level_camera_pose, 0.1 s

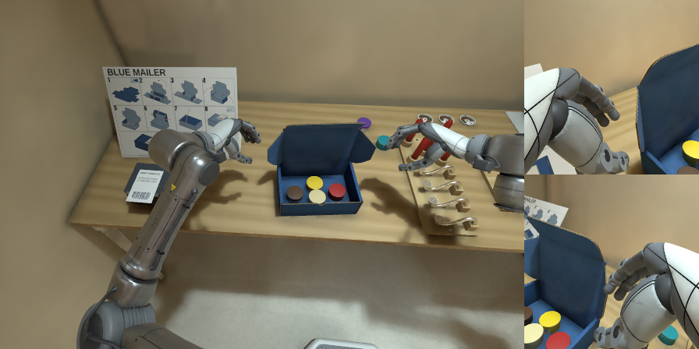R 336 527 439, -53 84 11, -29 -29 91, 45, tips 14 21 134, 25 81 135, 6 82 135, -12 82 132. L -35 539 476, 52 84 13, -24 30 -92, 42, tips 14 -22 134, 25 -80 136, 6 -81 135, -11 -82 132. Base. Camera 743, -1 81 59, 100 1 0
R584632360447584511471471591045t500500500i500500500m500500500r500500500 L491635369552584513476530408042t500500500i500500500m500500500r500500500 B500500500

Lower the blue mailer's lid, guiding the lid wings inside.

R586635371447584511471471591046 L492637375552585513476529407044t499502500i500499500r500499500
